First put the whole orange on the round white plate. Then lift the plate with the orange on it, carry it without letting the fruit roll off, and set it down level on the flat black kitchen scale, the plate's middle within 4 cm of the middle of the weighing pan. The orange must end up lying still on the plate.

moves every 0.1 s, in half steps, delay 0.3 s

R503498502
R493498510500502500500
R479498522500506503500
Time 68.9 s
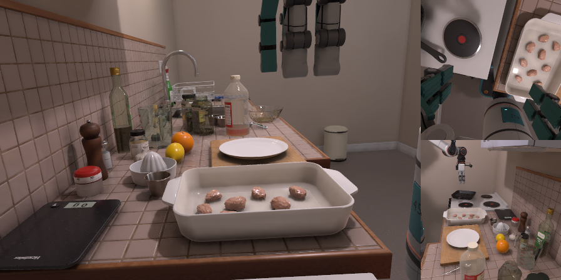C514 R523505337500600500501500600120e622394384

R464498540499514504500
R451496558501520506500
R448496576501522508500
R453496587501524508500
R467494594503524510500
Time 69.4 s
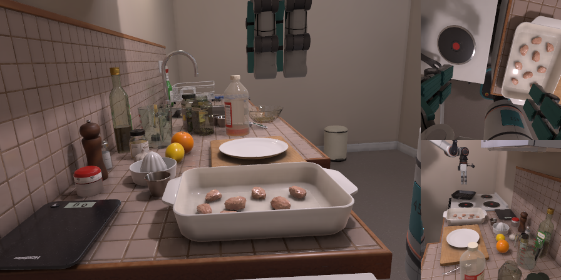C514 R517505343498600500508500600120e620394383

R478494600503524510500
R488494602503524510500
R494494604504524508500
R497494604504524508500
R497494601503524507500
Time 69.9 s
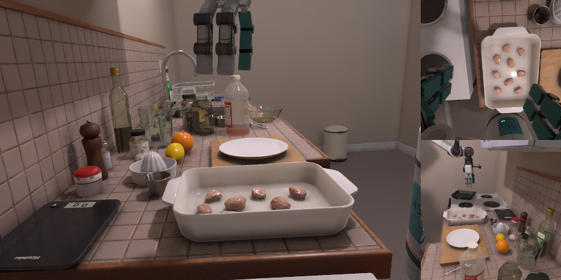C514 R506504368491600503531500595120e619394386

R498494602501524508500
R497494604503524510500
R497492604504524508500
R497492601504524508500
R497494601504524508500
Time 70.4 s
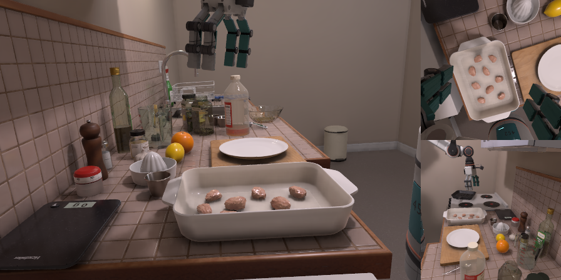C514 R505503397485599506552503585120e623394388

R498494602504524508500
R497494604504524508500
R496494603504524508500
R497492601503524507500
R497492601503524507500
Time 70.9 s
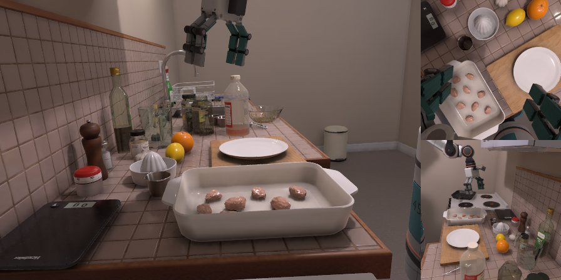C514 R503502425480597512570505571120e623394391

R498494602504524508500
R497494601504524508500
R497492596504524508500
R497492591503522507500
R498494575504518505500
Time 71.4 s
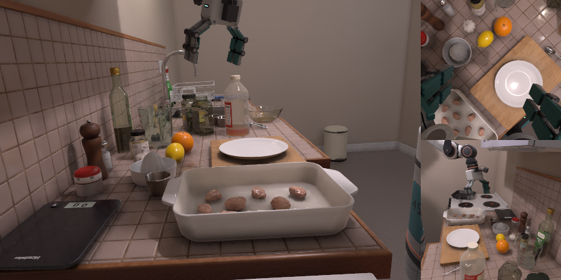C514 R502501454477596518584510554120e617395395

R500494554504512505500
R501494530503506502500
R501496508
hold
hold
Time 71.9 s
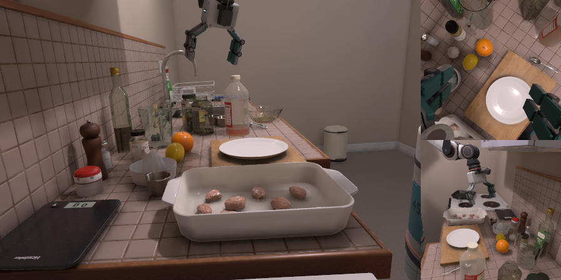C514 R501500474476594523591514539120e612396401

hold
hold
hold
R504494498
hold
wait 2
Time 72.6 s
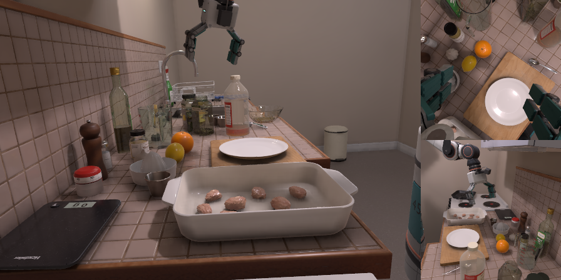C514 R501500475476594524591513539120e611397401

hold
R502504497e497508500
R502516497e497518500
R503526500e497530500
R503536500e496538502
R503544500e495542504
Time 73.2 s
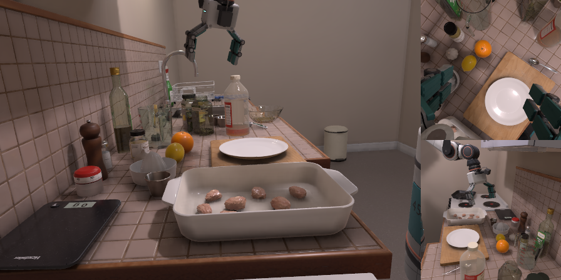C514 R501501475476594524591513539120e611397401

R501546498e495542504
R501540498e496540502
R504536498e497540500
R504534498e499540502
R503534500e499540502
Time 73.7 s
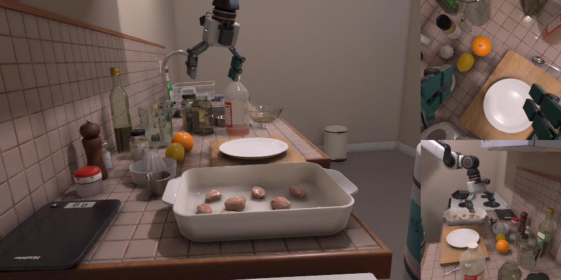C514 R501513475476594524591513539120e611407402

R501534498e497540500
R501536498e497540500
R501534498e497540500
R503534500e499540502
R504538498e497540500
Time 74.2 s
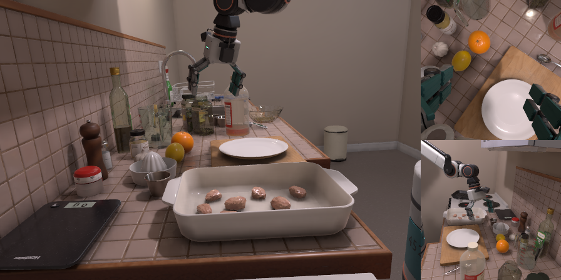C514 R501524475476594524591513539120e611418402

R504538498e497540500
R501536498e497540500
R501534498e497540500
R501534498e497540500
R503532500e500540500
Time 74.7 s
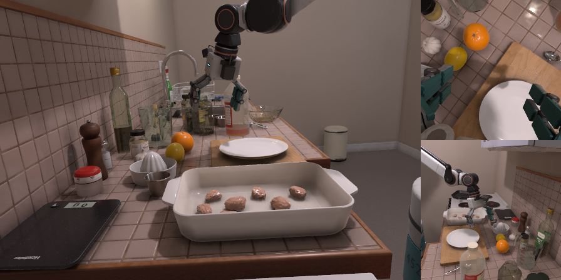C514 R501535475476594524591513539120e611429402

R503526500e501540498
R503514500e501528498
hold
R501498498
hold
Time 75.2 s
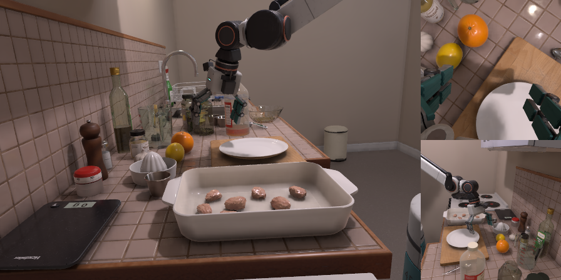C514 R501544475476594524591513539120e611440401

hold
hold
R484500508499502502496
R462502522499502502487
R442504537500500500500
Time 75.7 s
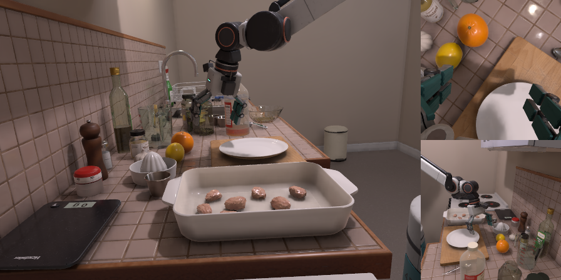C514 R501545475476594524591513539120e611442401

R429504545500498500483
R426508545
R431516542
R448536534
R464552526
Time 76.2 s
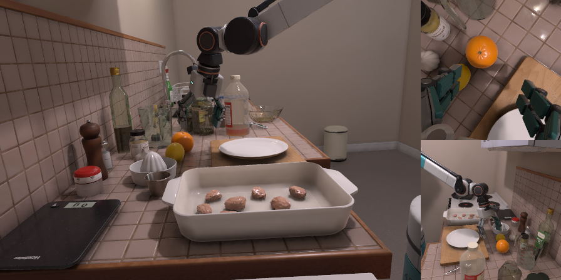C514 R486546484476594524591513539100e600446408

R480552518
R489546512502500501497
R493534507
R494524505
R499512502
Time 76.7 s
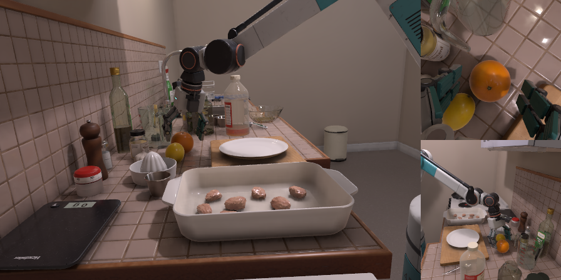C514 R475559492476594524591514539100e585455418

hold
hold
R501496498500500500466
hold
hold
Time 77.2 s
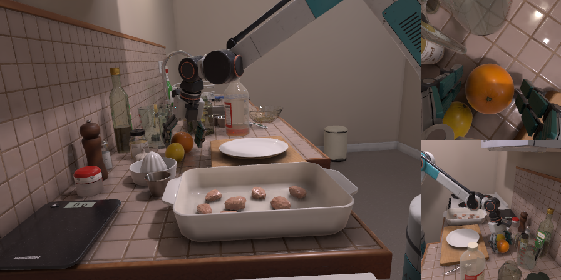C514 R473564493476594524591514539097e582457420

hold
hold
hold
R507474493
R514452488
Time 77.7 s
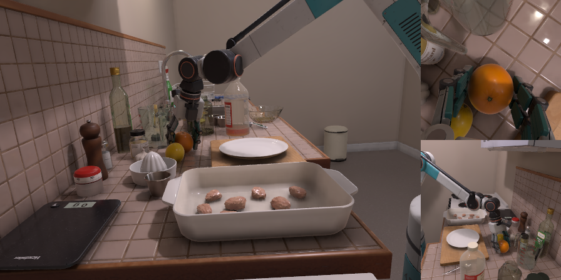C514 R473564493476594524591514539069e582457420

R517436483500492500500
R518432481500484500500
R524436480500478500500
R532444479502472501500
R551464473502468501500
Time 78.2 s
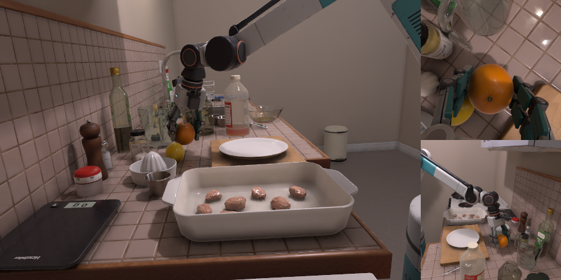C514 R476553491475594523589513543069e586454417

R570482467500466500500
R580492464500466500500
R583496463498464499500
R584496462498464499500
R583496463500464500500
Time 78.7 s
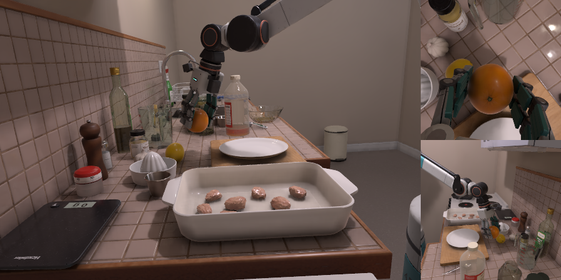C514 R489544484469594515573513567069e601446410

R583498463500466500500
R584498462498466499500
R586496463498464499500
R582498465501464498500
R568504470501468498500
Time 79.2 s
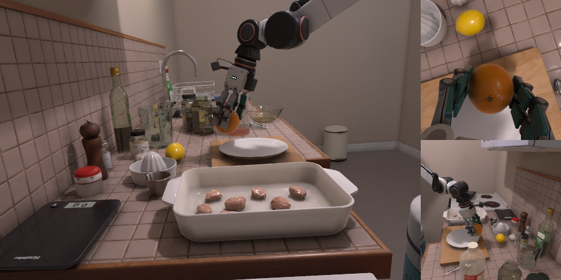C514 R512544473465594504546514588069e618440401

R553510477498474499500
R532518486498480499500
R515522493501484498500
R504512498
R503502500498498499500
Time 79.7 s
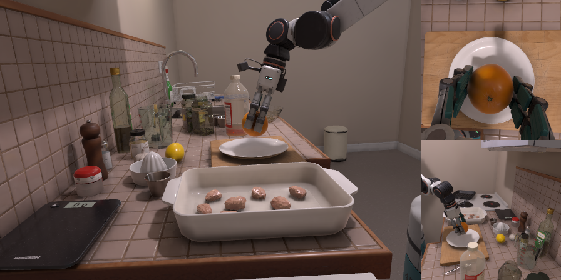C514 R531546465466594493517514598069e629439392

hold
hold
R502512501
R500526503
R500526503
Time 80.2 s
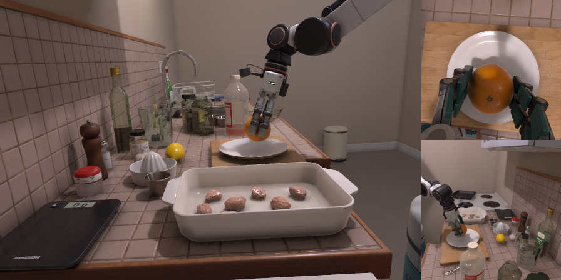C514 R532549465467594491512514598069e627439394

R503518500
R504512498
R503510500502500501529
R503506500
R501500498500500500500
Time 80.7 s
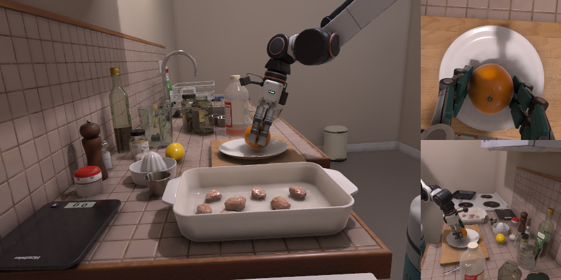C514 R531555465467594491512514598069e624439397

R501498498
hold
hold
hold
hold
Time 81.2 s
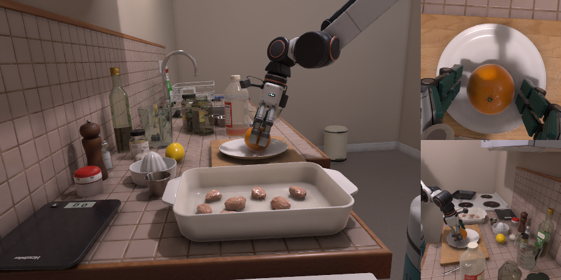C514 R531557465467594491512514598098e623439398

R510472503
R519448504500500500497
R527438504497504500500
R528442505493506503489
R528458505489510505500
R524478507485516507487
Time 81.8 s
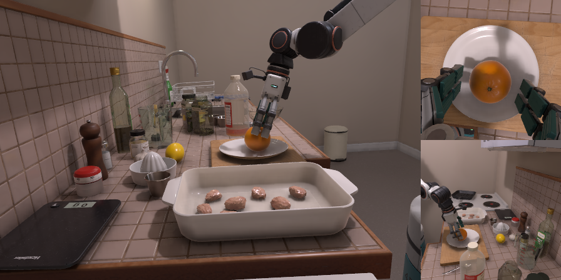C514 R534550466467594491512514598095e627439395

R524490507480522508500
R527496507477524508485
R527498507477524508500
R525498506477524508485
R525496506477524508500
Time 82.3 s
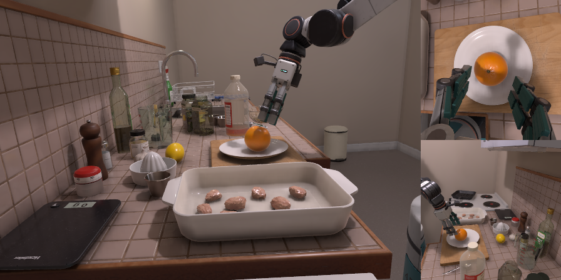C514 R541542468460590483526529592070e631439390

R527496507477524508485
R527498507477524508500
R526498509477524508486
R526498509478524507500
R525502506478524507492
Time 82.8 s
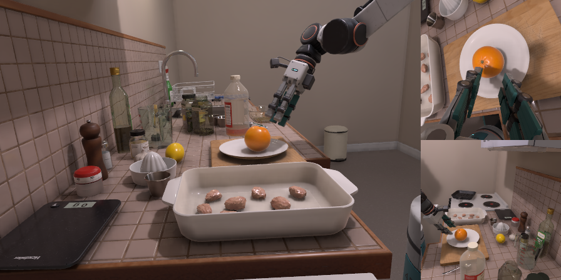C514 R548542470447581475542551575035e631439392

R524510505477524508500
R523520506477524508500
R520532507477524508500
R517540504477524508500
R515542503478522507500
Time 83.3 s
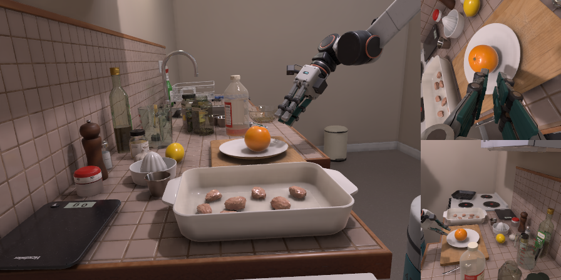C514 R555544472435570472553569550017e630439395

R515540503481520506500
R513530502485516504500
R510518500490512503500
R504508498496506502500
hold
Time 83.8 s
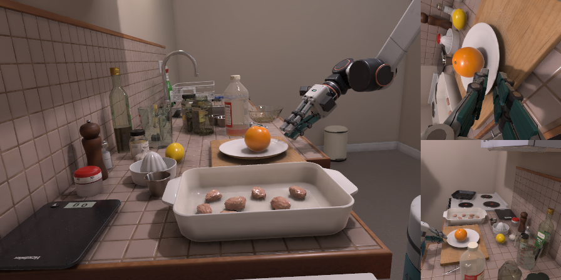C514 R558555474424559474555581522017e627441409

hold
hold
R490508493
R480516490
R477516491
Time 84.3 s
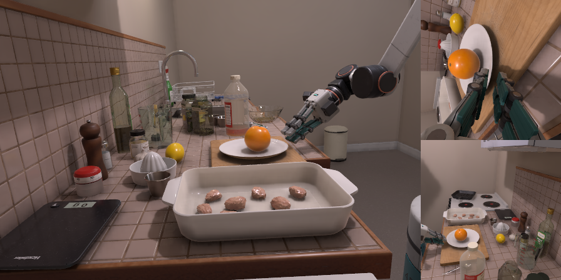C514 R559557474422557475555582517017e627442413

R481510492
R484506491
R483502490
R481502492
R483502493
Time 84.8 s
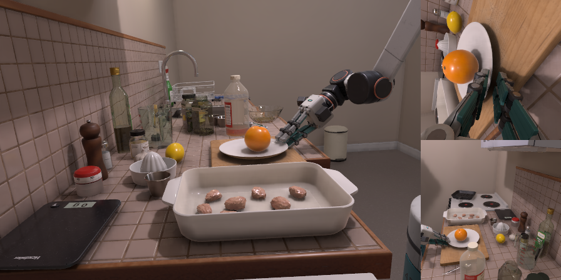C514 R554561473422557475555582517016e624443416

R491500496
hold
hold
R500500497500500500484
hold
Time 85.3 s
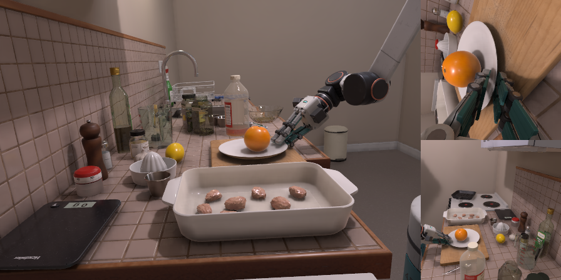C514 R550562471422557475555582517016e623443416

hold
hold
hold
hold
R507496500498500503500
R519494504496500509500
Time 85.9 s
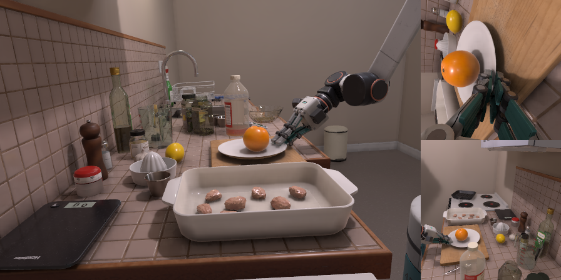C514 R550562471422558475555582518005e623443416

R539496511495500514500
R554496517494500518500
R560498519493500520500
R563500518494500518500
R556502515495500514500
R543502511496500509500
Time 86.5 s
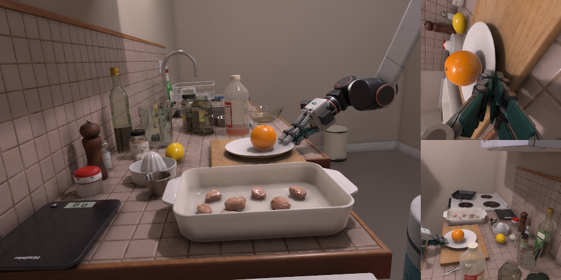C514 R557562474417549473546587515005e625445424

R527502507497500508510
R512500501498500503509
hold
hold
hold
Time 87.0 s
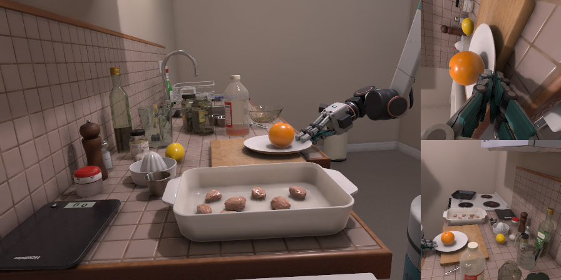C514 R570563478412538472536593512005e630450435

hold
R501498498
hold
R495500497
R486502492500500503500
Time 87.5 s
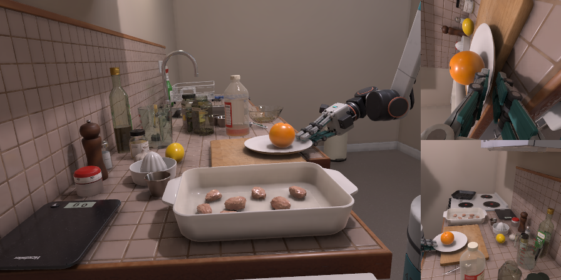C514 R571563478412538472536593511015e630450435

R478504489499500504500
R477506491498500506500
R483504493
R493500495
hold
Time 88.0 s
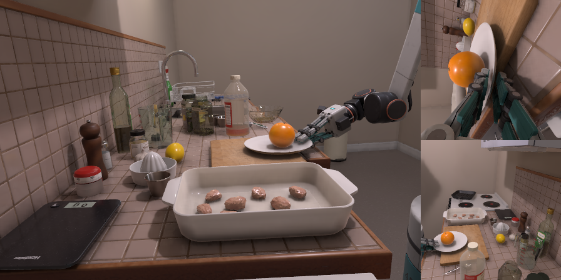C514 R567564477411536471534593511015e628451437

hold
R503498500500500500485
hold
hold
hold
hold
